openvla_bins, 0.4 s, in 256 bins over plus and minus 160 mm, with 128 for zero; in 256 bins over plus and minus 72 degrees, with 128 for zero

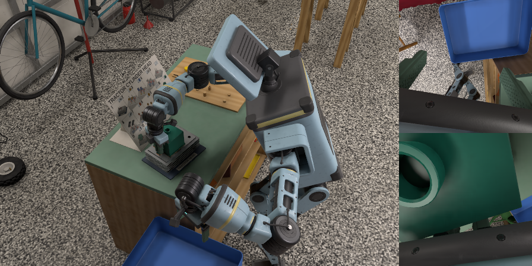R -181 77 1774, 4 71 71, 64 53 -56, 16. L -21 311 1311, 4 71 70, -66 -51 55, 110. Base. Camera 1399, -4 -71 -70

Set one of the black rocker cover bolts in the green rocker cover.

128 119 118 128 128 128 36 128 128 128 128 128 128 255 128 128 128
